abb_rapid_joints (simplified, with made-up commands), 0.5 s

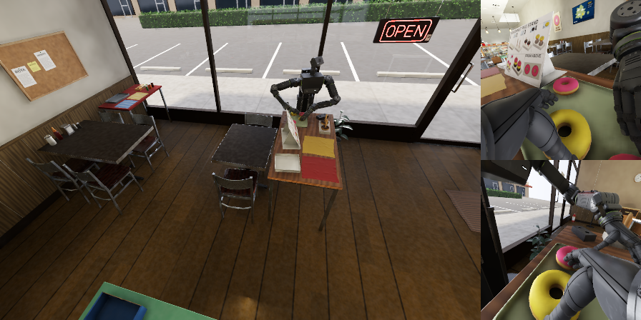R joints 73 78 -106 112 133 -57 -58, 302 -238 40, -50 21 -84, 28 96 7, 81, tips 13 -19 99, 18 97 99, 3 98 100, -11 99 98, -24 95 81. L joints 59 15 -84 93 54 -38 51, 441 -166 41, -29 -46 -84, -78 62 -7, 81, tips 12 18 99, 18 -97 99, 4 -98 101, -11 -98 98, -24 -94 81. Torso joints 696. Base. Camera 2729 -892 1401, -75 -4 -67, 1 100 -6
T_ROB_R: MoveAbsJ [73.1,77.7,-105.7,111.7,132.9,-56.8,-58.0], v10, fine, tool0;
T_ROB_R: g_MoveTo 80.6;
T_ROB_R: Set_thumb [12.7,-18.7,98.8];
T_ROB_R: Set_index [17.8,97.3,99.2];
T_ROB_R: Set_middle [3.1,97.7,100.2];
T_ROB_R: Set_ring [-10.8,98.5,98.0];
T_ROB_R: Set_little [-23.7,94.7,80.6];
T_ROB_L: MoveAbsJ [58.5,14.9,-84.4,92.8,53.7,-37.7,51.3], v10, fine, tool0;
T_ROB_L: g_MoveTo 80.6;
T_ROB_L: Set_thumb [12.3,18.1,99.2];
T_ROB_L: Set_index [17.6,-97.0,99.2];
T_ROB_L: Set_middle [3.6,-97.6,100.5];
T_ROB_L: Set_ring [-10.5,-98.1,98.0];
T_ROB_L: Set_little [-23.8,-94.0,81.4];
Set_torso [695.8];
Set_base [0.0,0.0,0.0];

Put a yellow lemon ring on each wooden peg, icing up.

T_ROB_R: MoveAbsJ [70.7,76.1,-106.1,109.7,133.1,-55.1,-60.4], v40, fine, tool0;
T_ROB_R: Set_thumb [12.6,-18.9,98.7];
T_ROB_R: Set_little [-23.6,94.3,81.0];
T_ROB_L: MoveAbsJ [56.7,14.5,-85.1,90.7,52.4,-35.7,50.1], v40, fine, tool0;
T_ROB_L: g_MoveTo 80.4;
T_ROB_L: Set_thumb [12.4,18.2,99.2];
T_ROB_L: Set_index [17.6,-96.5,99.4];
T_ROB_L: Set_middle [3.6,-97.7,100.5];
T_ROB_L: Set_ring [-10.4,-97.6,97.9];
T_ROB_L: Set_little [-24.2,-95.5,80.0];
Set_base [0.1,0.1,0.0];
